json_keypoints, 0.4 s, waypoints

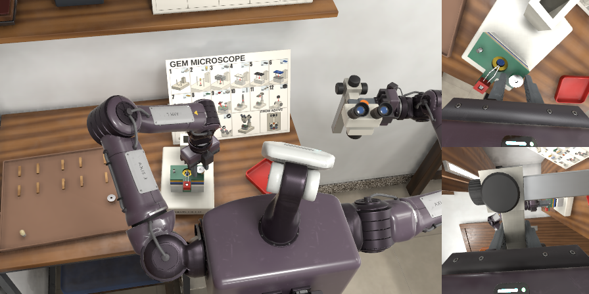R 484 -348 346, 15 99 0, 0 0 -100, 30. L 474 85 139, -1 0 -100, 47 -88 -1, 33. Base. Camera -357 224 1404, 58 -14 -81, -17 -98 4
{"right": {"points": [465.5, -466.4, 346.6, 483.6, -347.6, 371.0, 483.6, -347.9, 321.2]}, "left": {"points": [474.7, 84.9, 259.1, 486.3, 61.6, 138.9, 461.5, 108.6, 139.2]}, "base": [0.0, 0.0, 0.000]}

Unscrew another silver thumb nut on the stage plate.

{"right": {"points": [464.7, -466.2, 349.5, 483.0, -347.5, 359.3, 482.9, -347.6, 339.3]}, "left": {"points": [473.7, 84.7, 259.9, 482.7, 81.5, 139.8, 463.9, 88.6, 139.9]}, "base": [-0.1, 0.2, 0.000]}
